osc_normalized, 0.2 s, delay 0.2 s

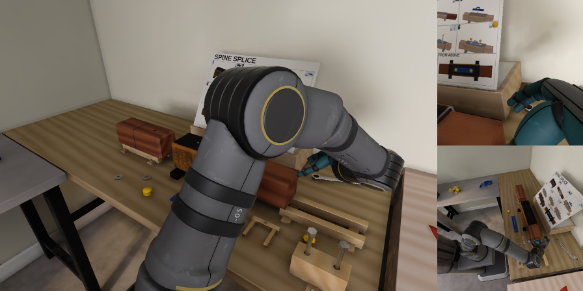R 552 -3 980, 4 77 -64, 100 -5 0, 67, tips 12 0 104, 17 79 105, 3 79 105. Base. Camera -24 -134 1348, 71 51 -48, 57 -82 -2

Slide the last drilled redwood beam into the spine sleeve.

[0.000, 0.000, 0.000, 0.000, 0.000, 0.000, -0.66, 0.000, 0.000, 0.000, 0.000, 0.000, 0.000, 0.000, 0.000, 0.000, 0.000, 0.000, 0.000]
